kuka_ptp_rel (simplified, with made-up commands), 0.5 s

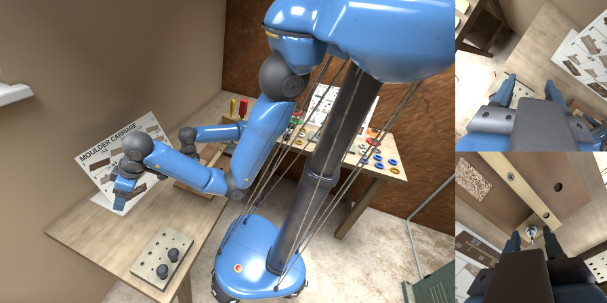R joints -46 18 78 0 -96 168, 409 120 90, 0 0 -100, -85 53 0, 48. L joints 33 7 123 3 -108 -7, 447 440 263, 34 15 -93, 41 -91 0, 62. Torso joints 785. Base. Camera 18 721 814, 26 -73 -63, -92 -39 8

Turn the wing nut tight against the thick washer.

R: PTP_REL {A1 -0.03, A2 -0.01, A3 0.07, A4 0.04, A5 -0.05, A6 -24.93}
